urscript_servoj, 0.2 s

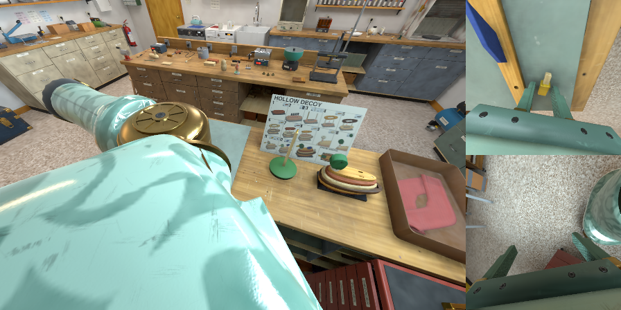R joints -39 0 8 104 19 -101 36, 16 -340 735, -37 -26 -89, 9 94 -31, 110. L joints 93 130 -145 87 79 -40 -69, -89 672 867, -15 20 -97, -82 -58 0, 32. Torso joints 448. Base. Head 69 48. Camera 61 74 1483, 24 62 -75, 93 -36 0
servoj([-0.6763, -0.0021, 0.1439, 1.8225, 0.3262, -1.7578, 0.6355]) # right
rq_move(0) # right
servoj([1.6156, 2.2743, -2.5393, 1.5157, 1.3867, -0.7002, -1.2069]) # left
rq_move(181) # left
set_torso([0.448])
set_base([0.000, 0.000, 0.0000])
set_head([1.2070, 0.8455])

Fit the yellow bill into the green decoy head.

servoj([1.6196, 2.2735, -2.5439, 1.5125, 1.3855, -0.6982, -1.2072]) # left
